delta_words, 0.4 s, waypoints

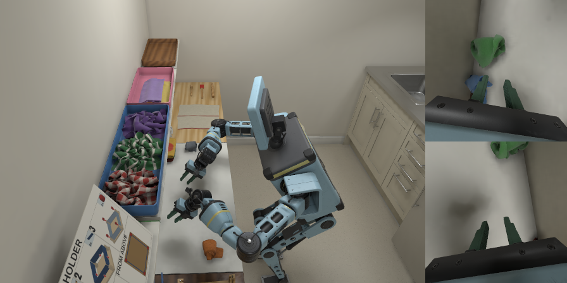R -131 1242 1218, -60 80 -9, -80 -60 4, 34. L -172 1232 952, -68 74 -1, 74 68 2, 34. Base. Camera 1348, 1 62 78, 100 -2 0

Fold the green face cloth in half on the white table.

R left 1 up 1 L left 25 down 15 near 15 tipaway 1 cw 9 tipleft 4 B500500500
